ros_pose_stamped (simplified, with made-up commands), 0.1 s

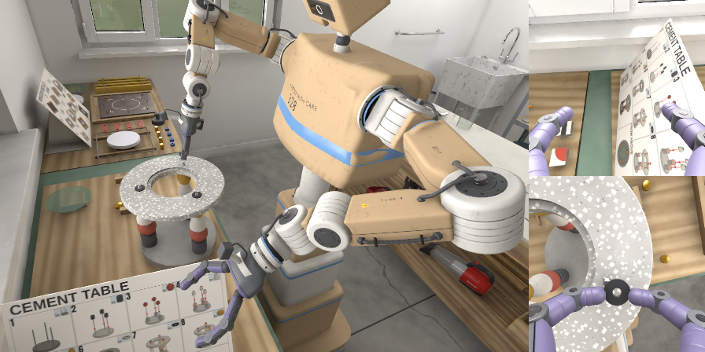R 412 -168 1077, 21 -6 -98, -25 -97 0, 21, tips 0 -19 130, 0 19 130. L 515 382 1103, 81 0 -58, -1 -100 0, 98, tips 0 58 146, 0 -57 146. Base. Camera 572 700 1634, -38 -72 -59, -91 41 8
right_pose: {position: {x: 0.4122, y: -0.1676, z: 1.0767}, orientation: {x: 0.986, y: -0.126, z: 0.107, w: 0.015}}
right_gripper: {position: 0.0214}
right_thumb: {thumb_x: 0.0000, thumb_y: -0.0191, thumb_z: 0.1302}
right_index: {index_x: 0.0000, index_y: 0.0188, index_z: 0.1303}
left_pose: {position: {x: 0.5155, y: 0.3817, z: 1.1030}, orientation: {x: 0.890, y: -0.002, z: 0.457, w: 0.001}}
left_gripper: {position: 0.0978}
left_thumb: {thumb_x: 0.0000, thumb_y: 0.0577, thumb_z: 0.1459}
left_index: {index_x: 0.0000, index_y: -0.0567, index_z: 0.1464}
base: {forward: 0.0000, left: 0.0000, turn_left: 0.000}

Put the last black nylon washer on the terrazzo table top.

right_pose: {position: {x: 0.4187, y: -0.1565, z: 1.0654}, orientation: {x: 0.986, y: -0.126, z: 0.108, w: 0.015}}
right_gripper: {position: 0.0067}
right_thumb: {thumb_x: 0.0000, thumb_y: -0.0171, thumb_z: 0.1291}
right_index: {index_x: 0.0000, index_y: 0.0158, index_z: 0.1292}
left_pose: {position: {x: 0.5156, y: 0.3818, z: 1.1028}, orientation: {x: 0.890, y: -0.003, z: 0.457, w: 0.000}}
left_gripper: {position: 0.0982}
left_thumb: {thumb_x: 0.0000, thumb_y: 0.0578, thumb_z: 0.1460}
left_index: {index_x: 0.0000, index_y: -0.0568, index_z: 0.1463}
base: {forward: 0.0002, left: 0.0002, turn_left: -0.001}
